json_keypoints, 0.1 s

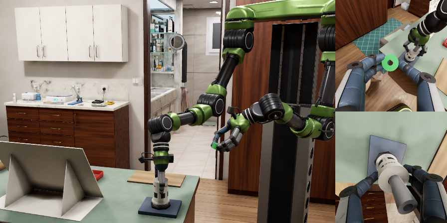R 671 -250 904, -17 -15 -97, -72 -66 22, 50, tips 0 -34 145, 12 33 146, -12 33 147. L 595 -50 1081, 70 -35 -62, -45 -89 0, 24, tips 0 20 144, 12 -20 146, -12 -20 146. Base. Camera 1543 442 1399, -78 -59 -18, -60 80 1
{"right": {"points": [690.7, -231.9, 1020.7, 695.7, -226.6, 895.9, 645.6, -272.7, 911.5], "thumb": [0.0, -33.9, 144.7], "index": [11.5, 33.0, 146.2], "middle": [-11.5, 33.1, 146.6]}, "left": {"points": [510.3, -7.2, 1155.2, 584.9, -69.0, 1081.1, 604.4, -30.0, 1081.1], "thumb": [0.0, 20.3, 144.4], "index": [11.5, -20.4, 146.1], "middle": [-11.5, -20.4, 146.2]}, "base": [0.0, 0.0, 0.000]}

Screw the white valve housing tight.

{"right": {"points": [696.5, -243.4, 1020.8, 697.8, -243.6, 897.7, 645.4, -256.3, 909.5], "thumb": [0.0, -3.5, 134.8], "index": [11.5, 9.4, 140.2], "middle": [-11.5, 8.5, 140.4]}, "left": {"points": [510.1, -7.4, 1155.5, 587.8, -62.6, 1081.3, 600.9, -36.7, 1081.3], "thumb": [0.0, -4.8, 133.3], "index": [11.5, 2.7, 137.0], "middle": [-11.5, 4.4, 135.3]}, "base": [-0.1, 0.0, 0.000]}
